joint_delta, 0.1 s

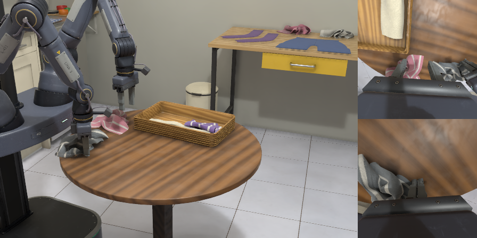R joints -29 50 -2 118 -39 26 27, 349 -31 14, 0 1 -100, 62 -79 0, 2. L joints 1 22 9 120 -33 45 32, 380 192 121, 1 -1 -100, 0 -100 1, 57. Torso joints 440. Camera 1275 -1134 731, -42 82 -39, 89 45 0

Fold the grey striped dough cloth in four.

R508496503495502508491498 L500499500500500501500500
